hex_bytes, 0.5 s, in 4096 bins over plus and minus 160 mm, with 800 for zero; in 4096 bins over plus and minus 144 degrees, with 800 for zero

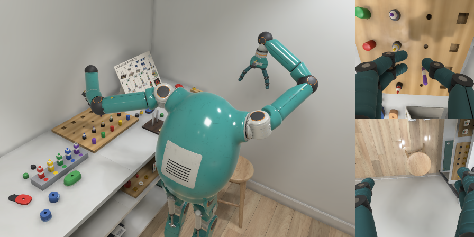R 471 663 1430, 0 100 0, -85 0 52, 126, tips 0 -75 146, 12 74 147, -12 74 147. L -418 974 1546, 1 100 -1, -86 2 51, 22, tips 0 20 146, 12 -19 146, -12 -19 146. Base. Camera 1896, 5 55 84, 100 -9 0

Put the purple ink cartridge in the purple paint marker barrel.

80080080080080080000080080080080080080080080080040B99A9427FA800800D41800800800800800800800800800800800800
